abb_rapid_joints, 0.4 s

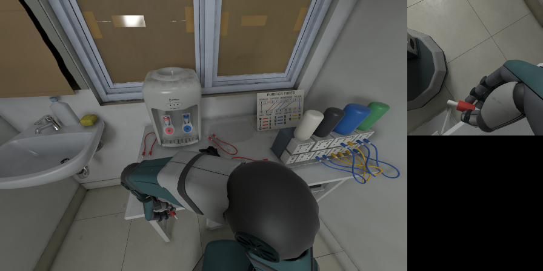R joints -73 18 109 62 -55, 191 356 823, 33 -59 -74, -51 54 -67, 8, tips 15 36 124, 21 60 126, 4 59 125. Torso joints 437. Base. Camera 22 190 1397, 73 15 -66, 20 -98 0
MoveAbsJ [-72.6,17.8,109.0,61.9,-54.6], vmax, fine, tool0;
g_MoveTo 8.1;
Set_thumb [15.0,36.3,124.4];
Set_index [21.1,60.2,125.6];
Set_middle [3.9,58.5,125.1];
Set_torso [437.5];
Set_base [0.0,0.0,0.0];

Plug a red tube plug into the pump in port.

MoveAbsJ [-73.0,11.3,98.9,79.1,-47.9], vmax, fine, tool0;
g_MoveTo 0.0;
Set_thumb [17.1,52.4,119.4];
Set_index [19.9,48.5,121.7];
Set_middle [3.9,53.9,123.1];
